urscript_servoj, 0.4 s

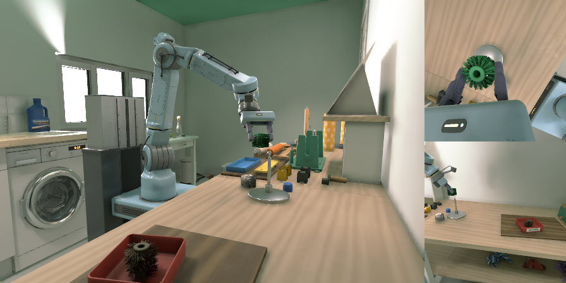R joints 29 8 33 114 -63 60 -107, 503 -90 1009, 30 -50 -81, -85 -53 1, 51. Torso joints 386. Camera 748 -856 1091, -45 89 -12, 89 45 0
servoj([0.5066, 0.1381, 0.5773, 1.9851, -1.1078, 1.0508, -1.8718])
rq_move(74)
set_torso([0.386])

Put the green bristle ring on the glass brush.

servoj([0.4564, 0.1619, 0.6240, 1.9699, -1.1449, 1.1056, -1.8282])
rq_move(108)
